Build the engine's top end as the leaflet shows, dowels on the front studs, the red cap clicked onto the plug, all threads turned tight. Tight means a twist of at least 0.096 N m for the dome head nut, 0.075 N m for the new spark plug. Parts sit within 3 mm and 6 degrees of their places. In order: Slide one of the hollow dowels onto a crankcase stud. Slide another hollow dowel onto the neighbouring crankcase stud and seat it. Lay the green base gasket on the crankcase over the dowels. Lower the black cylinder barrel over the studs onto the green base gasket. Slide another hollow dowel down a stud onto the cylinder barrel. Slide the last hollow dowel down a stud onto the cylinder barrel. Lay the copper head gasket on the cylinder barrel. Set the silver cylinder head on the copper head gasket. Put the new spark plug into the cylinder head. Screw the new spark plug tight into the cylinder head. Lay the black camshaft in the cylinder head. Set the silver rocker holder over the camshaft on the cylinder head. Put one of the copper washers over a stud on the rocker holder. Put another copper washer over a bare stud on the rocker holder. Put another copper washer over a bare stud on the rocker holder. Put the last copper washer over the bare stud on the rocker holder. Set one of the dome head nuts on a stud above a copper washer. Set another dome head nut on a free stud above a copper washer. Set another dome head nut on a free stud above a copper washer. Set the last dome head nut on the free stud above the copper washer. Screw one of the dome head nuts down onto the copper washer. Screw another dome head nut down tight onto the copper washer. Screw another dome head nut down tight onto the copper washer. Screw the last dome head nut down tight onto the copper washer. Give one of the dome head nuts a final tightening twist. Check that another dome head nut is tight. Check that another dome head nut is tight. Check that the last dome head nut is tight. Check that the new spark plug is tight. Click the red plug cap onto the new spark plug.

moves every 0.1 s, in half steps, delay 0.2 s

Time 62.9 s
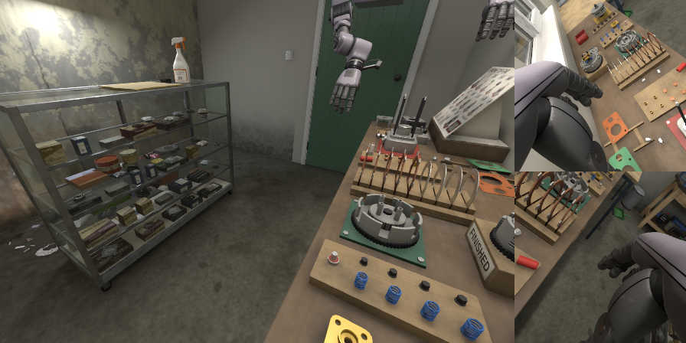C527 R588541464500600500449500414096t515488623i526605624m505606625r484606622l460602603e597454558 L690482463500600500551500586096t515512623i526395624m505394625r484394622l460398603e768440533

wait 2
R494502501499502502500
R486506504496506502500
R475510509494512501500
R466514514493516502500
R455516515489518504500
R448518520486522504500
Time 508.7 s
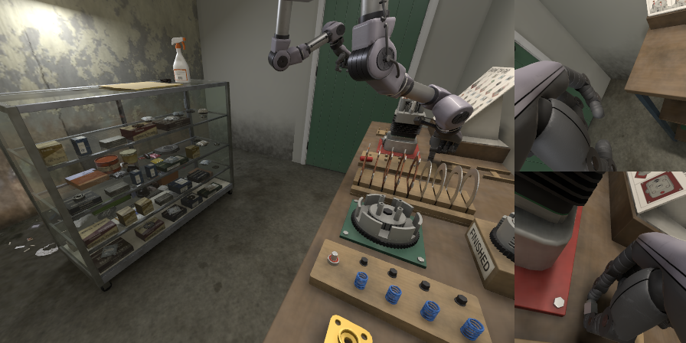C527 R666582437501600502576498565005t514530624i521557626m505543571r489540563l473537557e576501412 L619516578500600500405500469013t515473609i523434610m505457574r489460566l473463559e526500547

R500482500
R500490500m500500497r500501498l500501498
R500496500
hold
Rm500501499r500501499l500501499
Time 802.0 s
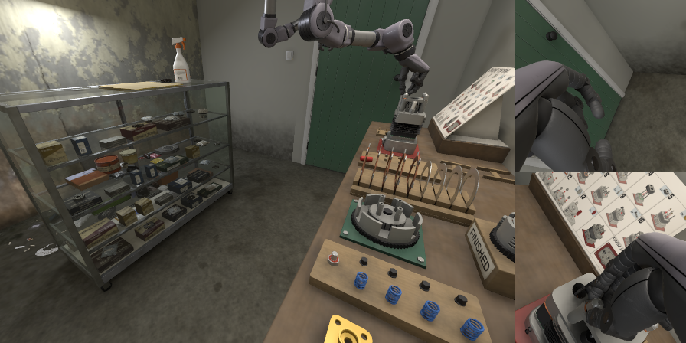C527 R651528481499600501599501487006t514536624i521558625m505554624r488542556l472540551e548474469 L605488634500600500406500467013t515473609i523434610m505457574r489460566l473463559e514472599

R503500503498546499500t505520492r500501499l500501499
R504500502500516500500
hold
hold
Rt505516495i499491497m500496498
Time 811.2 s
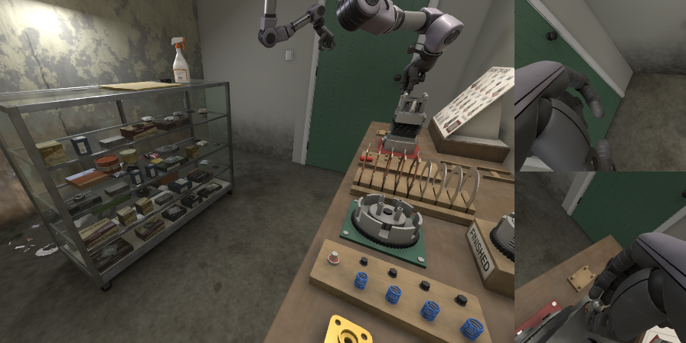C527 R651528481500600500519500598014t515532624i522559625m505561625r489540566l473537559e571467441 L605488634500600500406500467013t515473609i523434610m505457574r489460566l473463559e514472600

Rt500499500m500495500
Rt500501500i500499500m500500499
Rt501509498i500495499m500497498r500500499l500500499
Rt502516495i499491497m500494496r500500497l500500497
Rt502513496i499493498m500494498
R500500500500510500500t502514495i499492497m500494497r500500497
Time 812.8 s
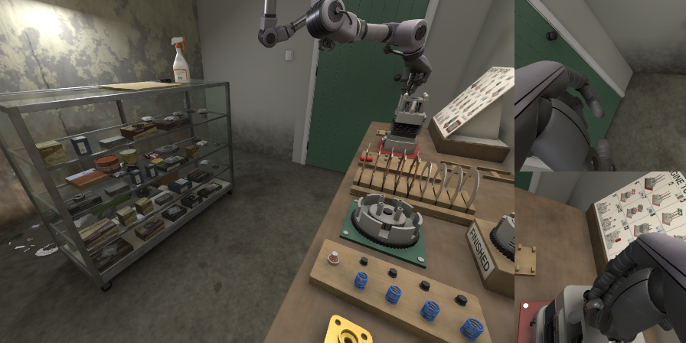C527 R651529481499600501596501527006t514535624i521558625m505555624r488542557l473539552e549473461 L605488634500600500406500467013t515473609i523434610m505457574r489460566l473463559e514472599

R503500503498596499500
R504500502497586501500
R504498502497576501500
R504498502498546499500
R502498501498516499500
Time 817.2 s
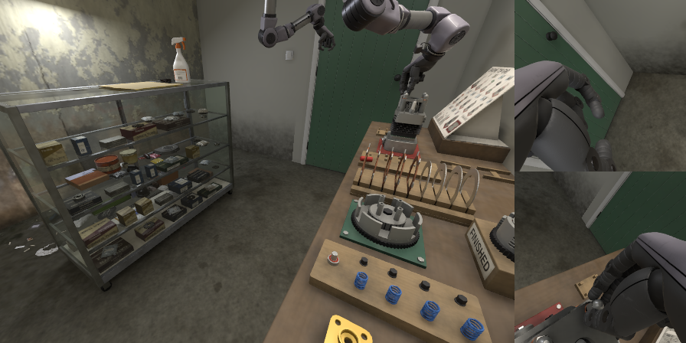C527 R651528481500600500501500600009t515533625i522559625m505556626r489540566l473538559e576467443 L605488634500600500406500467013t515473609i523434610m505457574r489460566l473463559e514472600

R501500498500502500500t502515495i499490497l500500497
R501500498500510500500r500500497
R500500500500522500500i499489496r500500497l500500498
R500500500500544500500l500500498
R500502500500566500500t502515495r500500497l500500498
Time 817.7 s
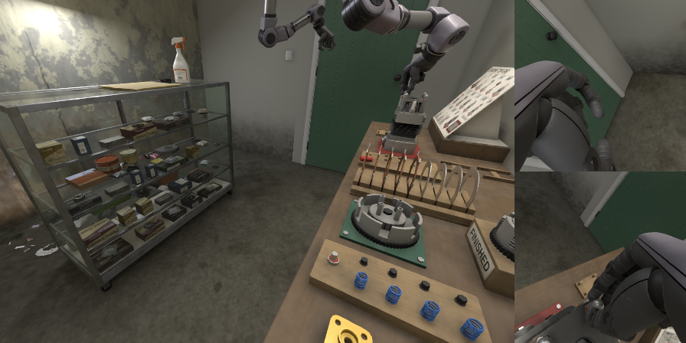C527 R651529481500600500506500600007t515535624i521557626m505555625r489540562l473538556e574467442 L605488634500600500406500467013t515473609i523434610m505457574r489460566l473463559e514472600

R500502500498586499500t502516495m500494497l500501498
R500502500498600499500t503518494i499488496m500493497r500501497l500501498
R500502500498608499500t503520493i499486495l500501498
R500500500498608499500t503521492m500493497r500501498l500501498
R501502503498608499500r500501499
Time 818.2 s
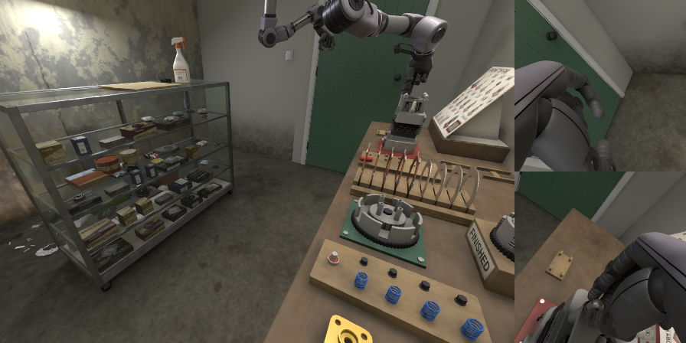C527 R651529481499600500572501569006t515535624i521558626m505555625r488541558l473539553e555471448 L605488634500600500406500467013t515473609i523434610m505457574r489460566l473463559e514472600

R501502503498610499500r500501499l500501499
R501500503498610499500
R501500503498606499500
R502500501497594501500
R502500501497576501500
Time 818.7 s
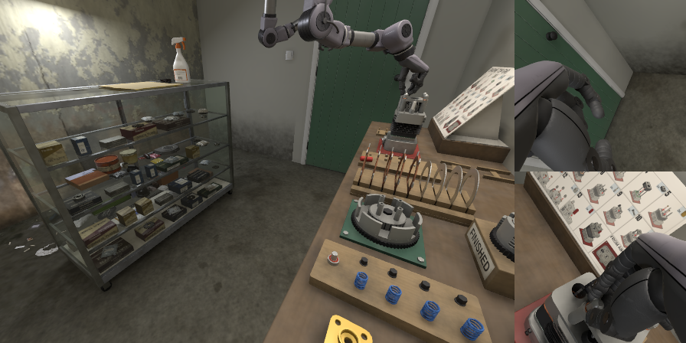C527 R651529481499600501599501485006t514535624i521557626m505554625r488542556l472540551e548474470 L605488634500600500406500467013t515473609i523434610m505457574r489460566l473463559e514472599

R501500503498546499500
Rt505521492r500501500
hold
R502500501499500502500
hold
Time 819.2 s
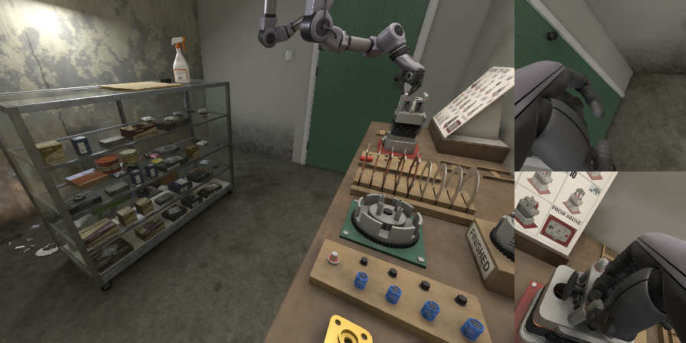C527 R651529481501600500576500434006t513535624i521557626m505555625r488542556l472540551e552474482 L605488634500600500406500467013t515473609i523434610m505457574r489460566l473463559e514472599

Rt504516494i499490496m500495497
Rt501506498i500496499m500498499
R502500501500498500500t500499500i500501500m500501500
R501500503500496500500
R501500503500494500500i500501500m500501500
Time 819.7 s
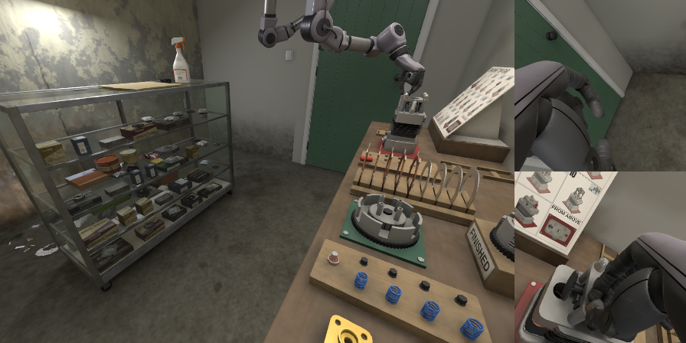C527 R651529481500600500575500434007t514534624i521557626m505555625r488543556l472540551e552474482 L605488634500600500406500467013t515473609i523434610m505457574r489460566l473463559e514472600

R499502502500486500500t501500500i500501500m500501500
R500502500500474500500t500498500i500503500m500503500
R500500500501454503500t501494500i501508499m500509500r500499503l500499502
R500500500502434501500t501492500i501508499m500512500r500499505l501498505
R498500499500416500500t501496500m500509500r500499505l501498506
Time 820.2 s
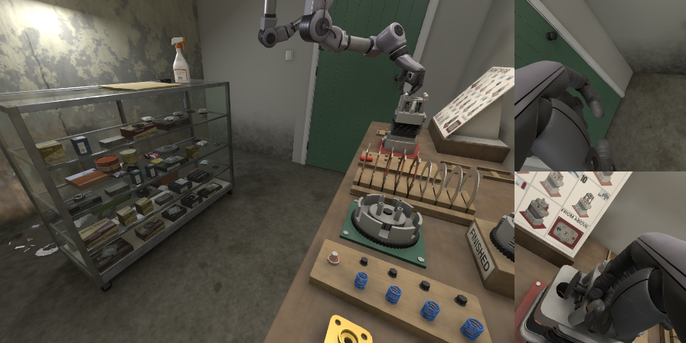C527 R651529481500600500583500444011t514532624i522560626m505557625r488543556l472540551e551474480 L605488634500600500406500467013t515473609i523434610m505457574r489460566l473463559e514472600

R498500499500406500500i500502500m500503500r500499505l500499505
R501498498502402501500t500501500m500499500r500499504l500500503
R499500497502398501500t500501500i500499500m500498500r500498504l500500502
R498500499503400499500
R498500499502400501500
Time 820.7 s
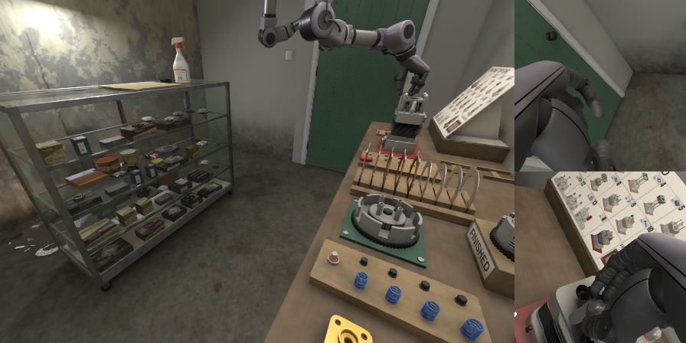C527 R651529482499600499598501518026t515526624i522567625m505568625r489541563l473538558e549473461 L605488634500600500406500467013t515473609i523434610m505457574r489460566l473463559e514472600

R501498498502398501500r500500501
R501498498502402501500
R501498498502412501500
R501498498504424502500
R500498500503456503500
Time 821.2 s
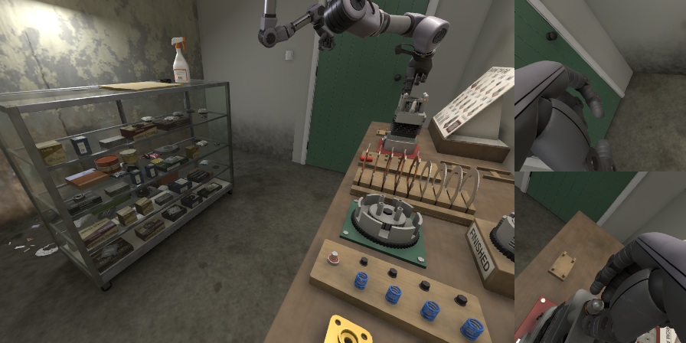C527 R651529481501600499536501593025t515527624i522566625m505567625r489540566l473538559e569468441 L605488634500600500406500467013t515473609i523434610m505457574r489460566l473463559e514472600

hold
R498502499499498502500
hold
Rt500502500i500498500m500499500
Rt500505500i500495500m500495500
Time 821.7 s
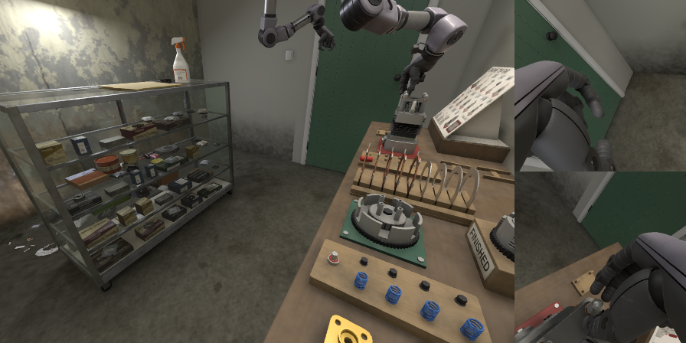C527 R651529481500600500509500600025t515527624i522566625m505567625r489540566l473538559e574467442 L605488634500600500406500467013t515473609i523434610m505457574r489460566l473463559e514472599

Rt500505500
Rt500505500i500495500m500495500
Rt500505500i500495500m500495500
Rt500504500i500495500m500495500
Rt500500499i499494500m500495500
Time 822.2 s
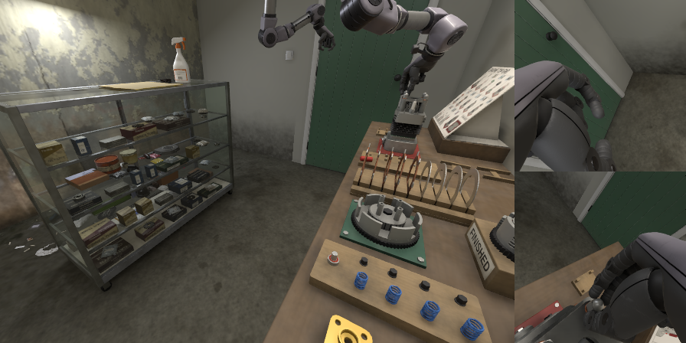C527 R651529481500600500509500600013t515532624i522561625m505561625r489540566l473538559e574467442 L605488634500600500406500467013t515473609i523434610m505457574r489460566l473463559e514472600

Rt500499500i500500499m500495500
Ri500500499m500495500
Rt500505499i500495499m500499499
Rt501512496i499491498m500496497r500500498l500500499
Rt502516495i499489497m500494496r500500497l500500497
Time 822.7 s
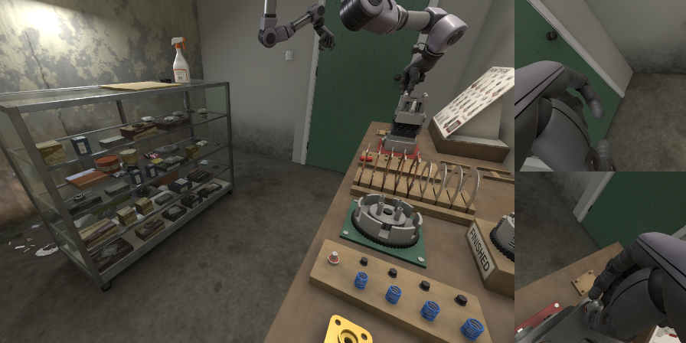C527 R651529481500600500509500600010t515532625i522559625m505555626r489540566l473538559e574467442 L605488634500600500406500467013t515473609i523434610m505457574r489460566l473463559e514472600

hold
R498500499500508500500i499489496m500494497r500500497
R498500499500522500500r500500497l500500498
R498500499500544500500l500500498
R498500499498566499500t503516495i499488496m500494497r500500497l500500498
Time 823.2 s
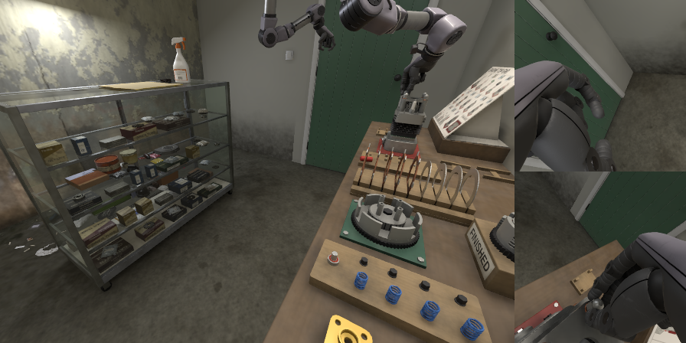C527 R651529481500600500517500599006t514535624i521558626m505554625r489540562l473538556e572467442 L605488634500600500406500467013t515473609i523434610m505457574r489460566l473463559e514472600

R498500499498584499500t503518493i499487495m500493496l500501498
R499500502500598500500t503520492i499485494m500492496r500501497l500501498
R499500502500602500500l500501498
R499500502498606499500r500501498l500501498
R499500502498604499500t504520493r500501498
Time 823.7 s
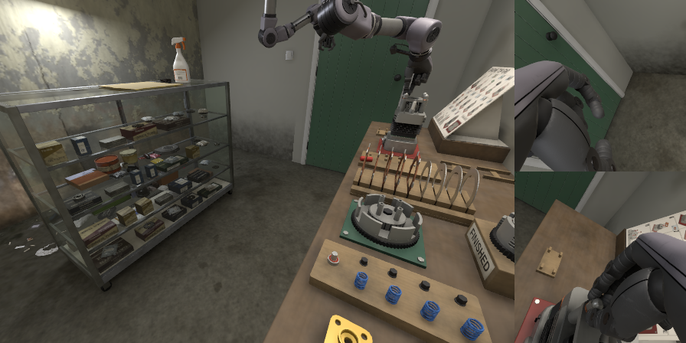C527 R651529481499600500576501565005t514535624i521557626m505554624r488541558l473539553e558470445 L605488634500600500406500467013t515473609i523434610m505457574r489460566l473463559e514472600

R499500502498604499500
R501500503498606499500
R501500503498602499500
R501500503498594499500t505520492m500493497r500501500l500501500
R501500503498576499500
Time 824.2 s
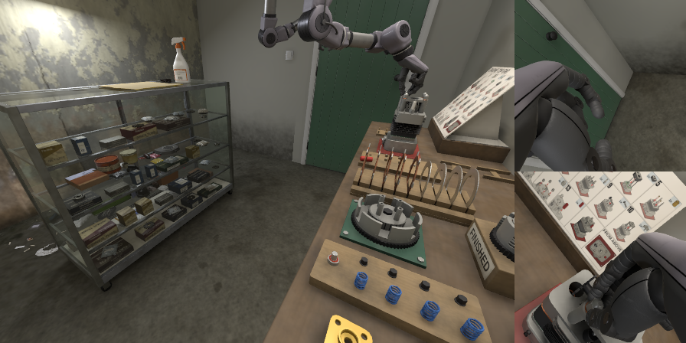C527 R651529481499600501597501475005t514535624i521557626m505554624r488542556l472540551e548474470 L605488634500600500406500467013t515473609i523434610m505457574r489460566l473463559e514472599

R501498503498544499500
R501498503498516499500
hold
hold
Rt503515495i499489496m500495498
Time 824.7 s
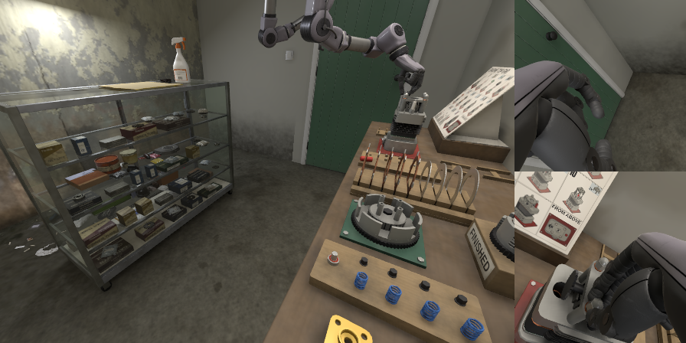C527 R651529481500600500576500434005t514535624i521557626m505554625r488543556l472540551e552474482 L605488634500600500406500467013t515473609i523434610m505457574r489460566l473463559e514472599

R501500503502498501500t501505499i500496499m500498500
R501500503502496501500t500499500i500501500m500501500
R501500503500494500500
R501500503500486500500i500501500
R501500503500474500500t501500500i500501500m500501500
R500500500500454500500t501497500i500503500m500503500
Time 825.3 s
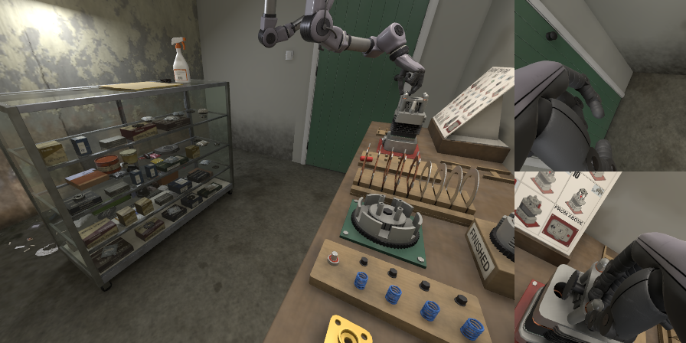C527 R651529481500600500578500438009t514533624i521559626m505555625r488543556l472540551e552474482 L605488634500600500406500467013t515473609i523434610m505457574r489460566l473463559e514472600

R500500500502434501500t501493500i501508499m500510500r500499503l500499502
R500500500502416501500t500493500m500512499r500498506l500499504
R500500500500404500500t500496500r500497507l500499504
R498500499500398500500t501500500i500501500m500503500r500499506l500499505
R498500499502398501500t500501500m500499501r500500504
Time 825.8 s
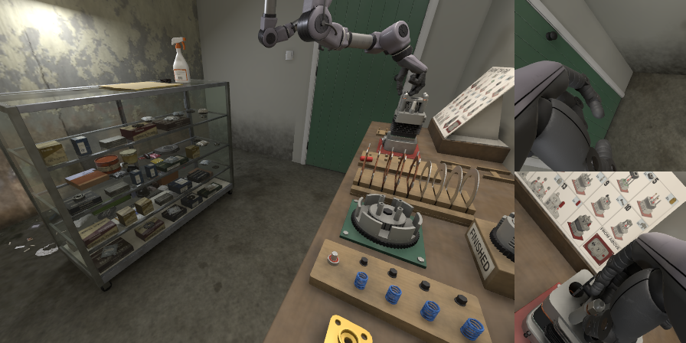C527 R651529482499600499600501500026t515526624i522567625m505567624r489540561l472539555e548474467 L605488634500600500406500467013t515473609i523434610m505457574r489460566l473463559e514472600

R499498497502398501500t500501500l500499503
R499498497502396501500r500500502l500499502
R501498498502396501500
R501498498504400502500
R501498498504410502500
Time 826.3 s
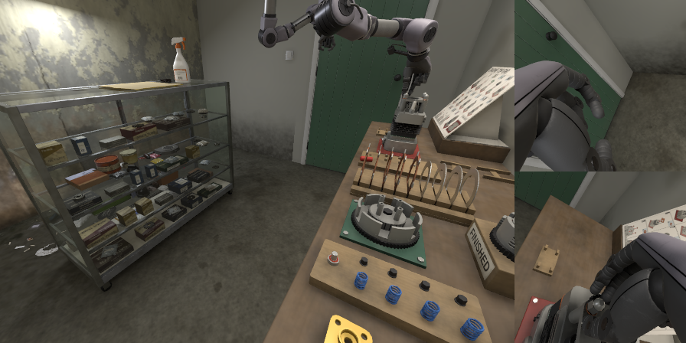C527 R651529481500600498565501576024t515527624i522567625m505566625r489540566l473538559e557470447 L605488634500600500406500467013t515473609i523434610m505457574r489460566l473463559e514472600

R501498498501424503500
R498500499501456503500
hold
hold
R500500500
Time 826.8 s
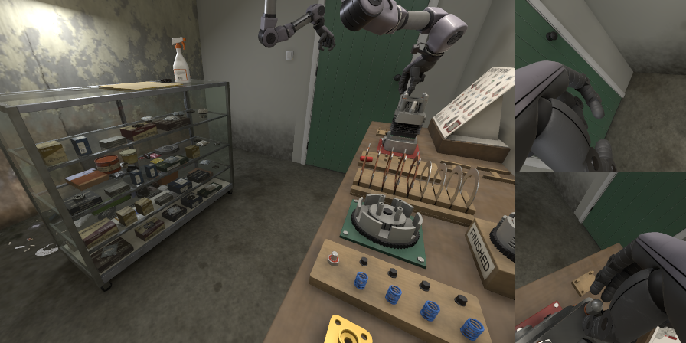C527 R651529481500600500507500600024t515527624i522567625m505566625r489540566l473538559e574467442 L605488634500600500406500467013t515473609i523434610m505457574r489460566l473463559e514472599

Rt500501500i500499500m500498500
Rt500504500i500495500m500495500
Rm500495500
Rt500504500i500495500m500495500
R500500500500498500500t500504500i500495500m500495500
Ri500495500m500495500
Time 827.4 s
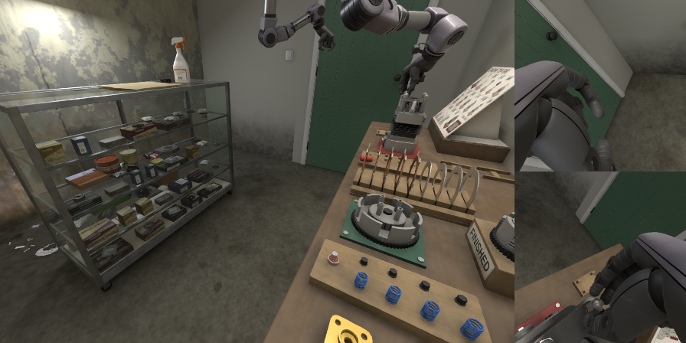C527 R651529481500600500507500600018t515530624i522563625m505562625r489540566l473538559e575467442 L605488634500600500406500467013t515473609i523434610m505457574r489460566l473463559e514472600

Rt500504500i500495500m500495500
Rt500499500i500499500m500494500
Rt501504499i500497499m500498499
Rt501513496i499493497m500495497r500500497l500500498
R501500498500502500500t502516495i499492497m500495496
R500500500500510500500t501514495r500500497l500500497
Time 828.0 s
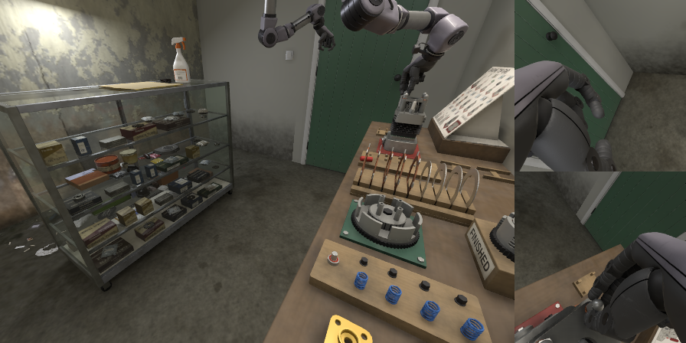C527 R651529481500600500506500600009t515533624i521558626m505556626r489540566l473538559e575467443 L605488634500600500406500467013t515473609i523434610m505457574r489460566l473463559e514472600

R500500500500522500500t502514496i499491497m500494497r500500497
R500500500500544500500r500500497l500500498
R500500500498566499500r500500497l500500498
R499500502498586499500t502515495i499490497r500500497l500500498
R499502502500600500500t502517494i499488496m500493497l500501498
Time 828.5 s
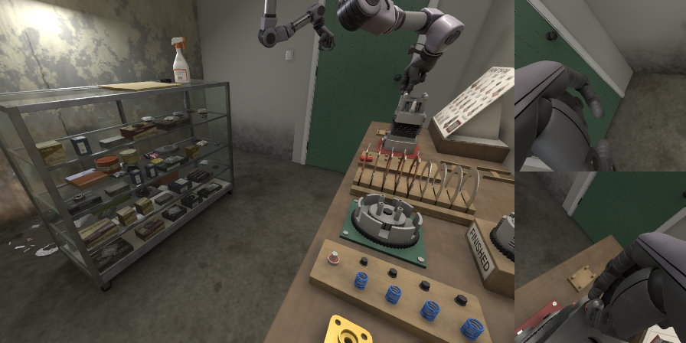C527 R651529481499600500530500595006t515535624i521558626m505555625r489540561l473538556e567468441 L605488634500600500406500467013t515473609i523434610m505457574r489460566l473463559e514472600

R499502502500602500500t503519492i499487495m500492496r500501497l500501498
R501500503498604499500t503520492l500501498
R501500503498606499500l500501498
R501500503498606499500r500501499
R501500503496604498500
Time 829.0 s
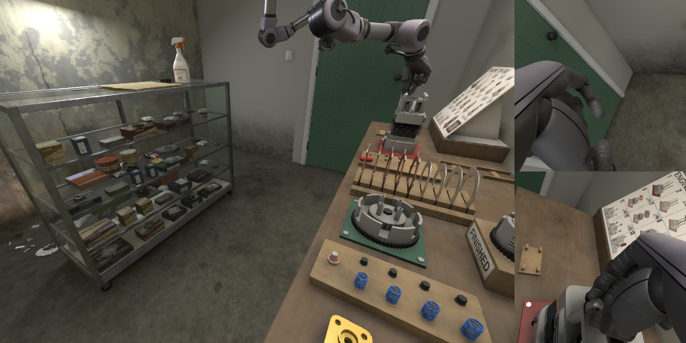C527 R651529481499600500591501542006t514535624i521558626m505555625r488541557l473539553e552472454 L605488634500600500406500467013t515473609i523434610m505457574r489460566l473463559e514472599

R501500503496602498500
R504500502498590499500
R504500502498576499500
R502500501497544501500
R502500501499516502500
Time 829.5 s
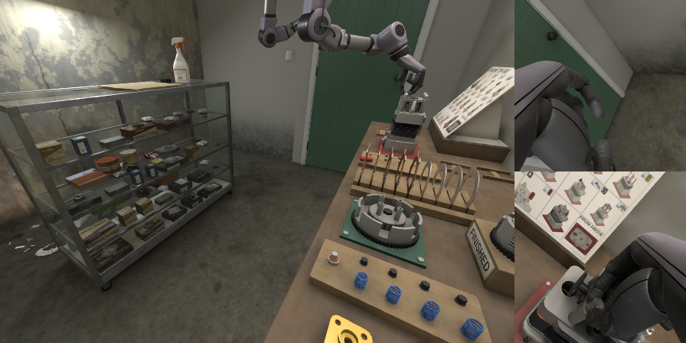C527 R651529481500600501587500451006t514535624i521557625m505555625r488542556l472539551e550474478 L605488634500600500406500467013t515473609i523434610m505457574r489460566l473463559e514472599

hold
hold
Rt503513496i499492497m500495498r500501500l500501499
Rt501504499i500497499m500498499l500501500
R502500501500498500500t500499500i500501500m500501500r500499500l500499500
R502500501500494500500r500499500l500499501
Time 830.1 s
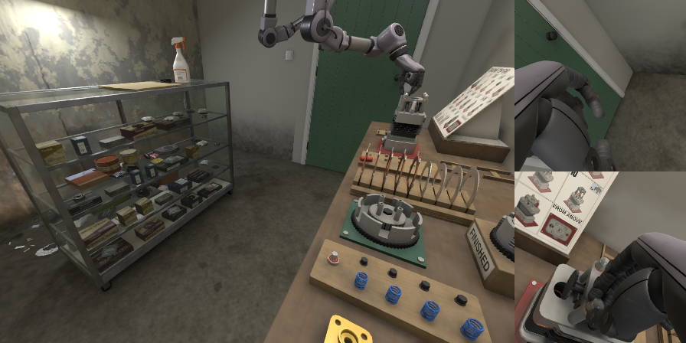C527 R651529481500600500576500435006t514535624i521557625m505555625r488543556l472540551e552474482 L605488634500600500406500467013t515473609i523434610m505457574r489460566l473463559e514472600

R501500503500484500500i500501500m500501500
R499500502500474500500t500500499i500501500m500501500
R500500500500454500500t500498500i500503500m500503500
R500500500500434500500t501493500i501507500m500509500r500499503l500499502
R498500499500416500500i501507500m500511500r500499505l500499504
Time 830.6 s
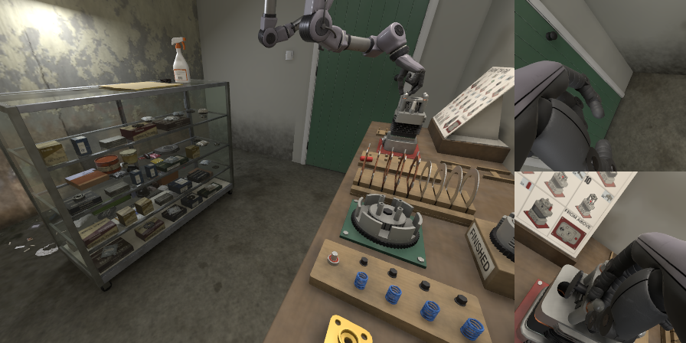C527 R651529482499600500588500453012t513532624i522560626m505558625r488542556l472539552e550475478 L605488634500600500406500467013t515473609i523434610m505457574r489460566l473463559e514472600

R498500499502402501500t501496500m500507500r500499505l500499505
R499500497502400501500t501500500m500502500r500499506l500499505
R501498498503398499500r500499505
R500498500502398501500l500500502
R498500499502398501500l500500501
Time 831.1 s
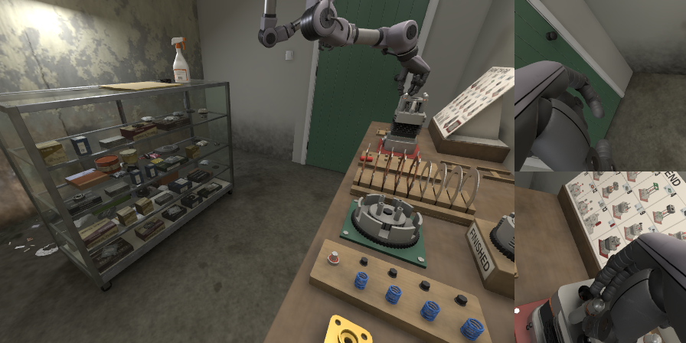C527 R651529482499600499596501529025t515527624i522567626m505567625r489540563l473538558e549473461 L605488634500600500406500467013t515473609i523434610m505457574r489460566l473463559e514472600

R500500500502398501500
R499500497502398501500
R501498498504410502500r500500501
R499498497501424503500
R501498498501456503500
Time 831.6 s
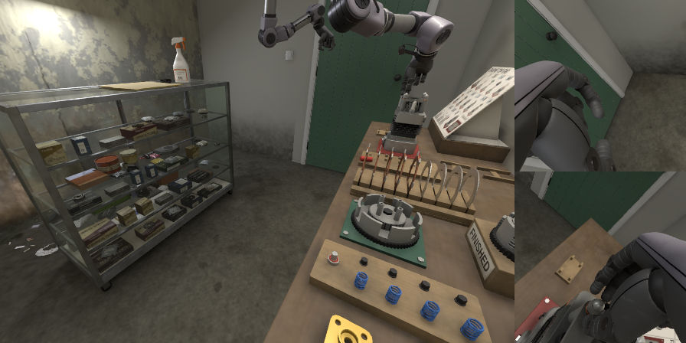C527 R651529481501600499532500595024t515527624i522567626m505567625r489540565l473538559e565468442 L605488634500600500406500467013t515473609i523434610m505457574r489460566l473463559e514472600

R500500500501484503500
R499500497
hold
R500500500
hold
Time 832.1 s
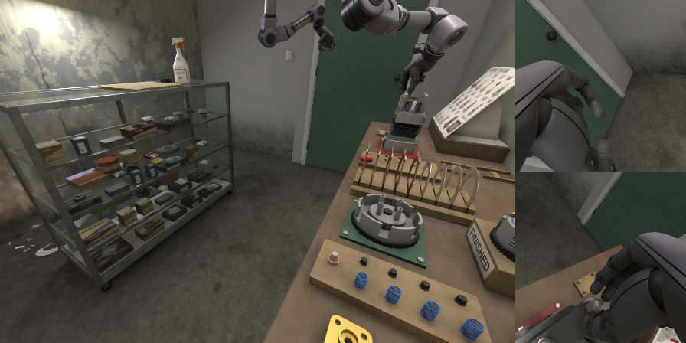C527 R651529481500600500505500600024t515527624i522567626m505567625r489540566l473538559e575467443 L605488634500600500406500467013t515473609i523434610m505457574r489460566l473463559e514472599

Rt500502500i500496499m500497500
Rt500504500i499494499m500496500
Ri500495500m500496500
Rt500503500i500497500m500495500
Rt500503500i500497500m500496500
Rt500503500i500496500m500495500
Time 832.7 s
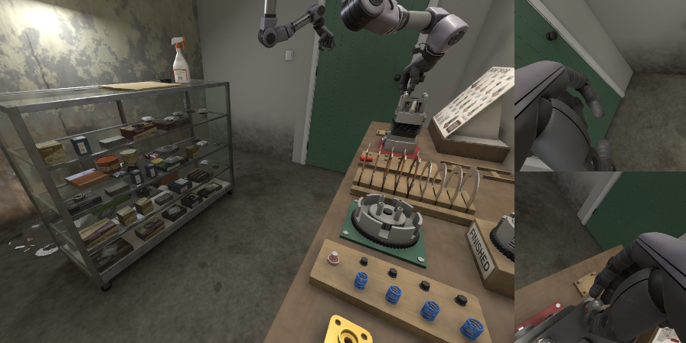C527 R651529481500600500506500600016t515531624i522562625m505563625r489540566l473538559e575467443 L605488634500600500406500467013t515473609i523434610m505457574r489460566l473463559e514472600

Rt500503500i500496500m500495500
Rt500499500i500500501m500495500
Ri500501500m500495500
Rt500505499i500497499m500499499
Rt501512497i499493498m500496497r500500497l500500498
Rt501510497i500494498
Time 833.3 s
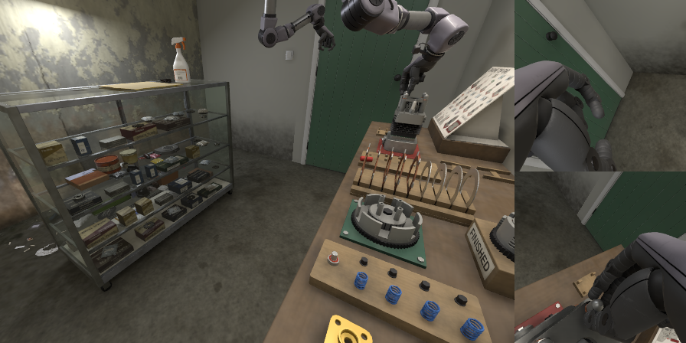C527 R651529481500600500506500600010t515532624i522559625m505555626r489540566l473538559e575467443 L605488634500600500406500467013t515473609i523434610m505457574r489460566l473463559e514472600

R500500500500506500500t501511497i499494498m500495498r500500497l500500497
R500500500500514500500t501512496i499493497m500495497r500500497
R500500500500532500500t502514495i499492497m500495497r500500497l500500498
R500500500500554500500i499491497m500494497r500500497l500500498
R499500502498576499500t502514495r500500497l500500498
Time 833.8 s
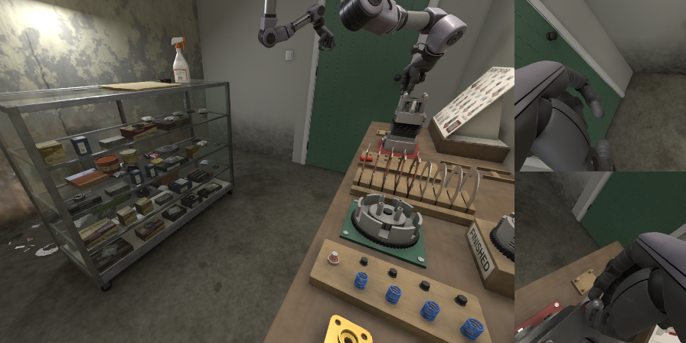C527 R651529481500600500514500599007t515535624i521558625m505554624r489540562l473538556e574467442 L605488634500600500406500467013t515473609i523434610m505457574r489460566l473463559e514472600

R499500502498592499500t502516495i499490497m500494498l500501498
R498500504500604500500t503518494i499489496m500493497r500501497l500501498
R499500502501606498500t503520493i499488496l500501498
R501502503499604497500
R501500503498606499500r500501499l500501499
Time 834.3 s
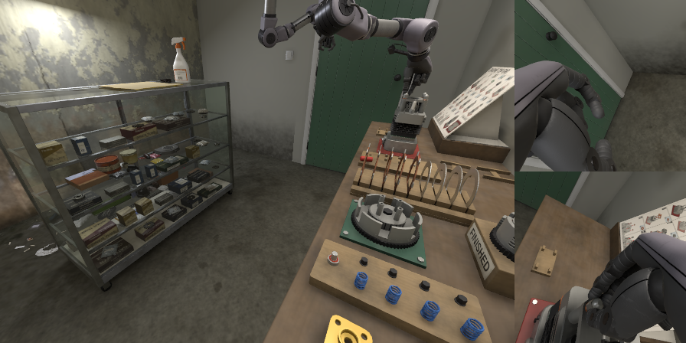C527 R651529481499600500586501551006t514535624i521558625m505554624r488541557l473539552e553471451 L605488634500600500406500467013t515473609i523434610m505457574r489460566l473463559e514472600

R501500503498608499500r500502499l500501499
R501500503498608499500
R503500503498598499500
R503500503497586501500
R503500503497560501500
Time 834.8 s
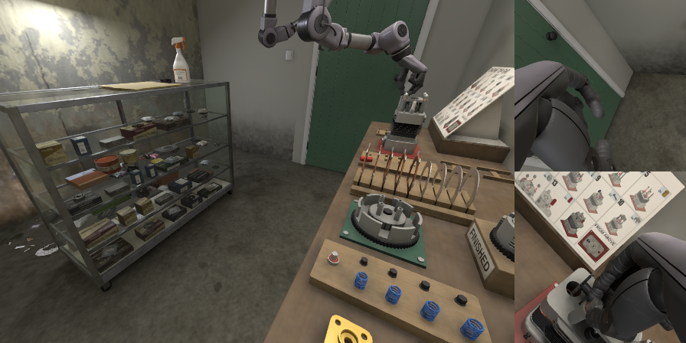C527 R651529481500600501591500458006t514535624i521557625m505554624r488543556l472540551e549474476 L605488634500600500406500467013t515473609i523434610m505457574r489460566l473463559e514472599

R503500503498528499500
Rt505520493l500501500
hold
hold
Rt502511497i500494498m500497499
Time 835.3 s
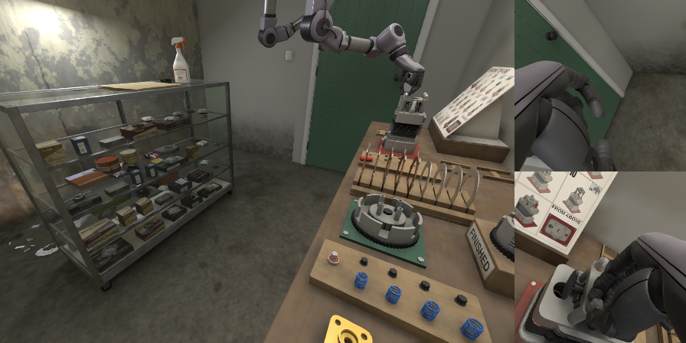C527 R651529481500600500576500435006t514535624i521557625m505554624r488543556l472540551e552474482 L605488634500600500406500467013t515473609i523434610m505457574r489460566l473463559e514472599

Rt499500500i500499500m500500501l500499500
R503500503500496500500i500501500m500501500
R501502503499492502500t500500499
R501502503501486503500t501500500i500501500m500501499
R502500501502474501500t501499500i500501500
R500500500500454500500t501495500i501505500m500505500
